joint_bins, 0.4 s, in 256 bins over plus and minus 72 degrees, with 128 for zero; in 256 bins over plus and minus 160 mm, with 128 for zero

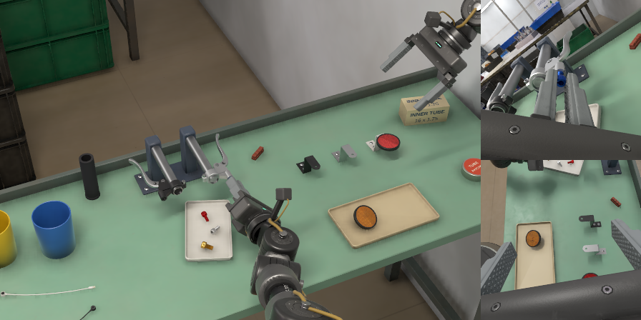R joints 161 20 112 117 71 32 -79, 410 -473 294, 56 48 -68, 75 -64 17, 110. L joints 83 -12 -123 59 22 -30 -126, 694 -249 111, 70 -71 -5, -49 -44 -75, 10. Torso joints 618. Camera 252 867 1305, 26 -68 -68, -93 -36 0

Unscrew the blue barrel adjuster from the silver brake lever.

128 128 128 128 128 128 128 255 119 132 146 128 125 134 150 1 128
